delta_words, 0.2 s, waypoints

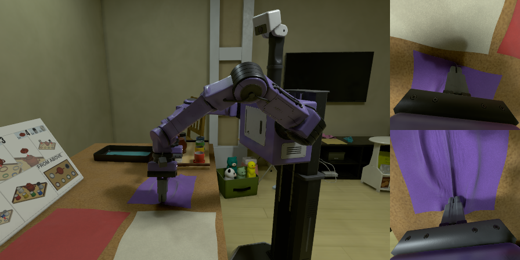R -105 393 880, -1 99 -14, -100 0 4, 2. L -115 391 683, -1 97 -24, -100 0 4, 2. Base. Camera 410, 0 22 98, 100 1 0

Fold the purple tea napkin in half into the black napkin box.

R up 27 away 1 cw 1 open 1 L right 1 up 30 near 1 tipaway 0 open 1 B500500500
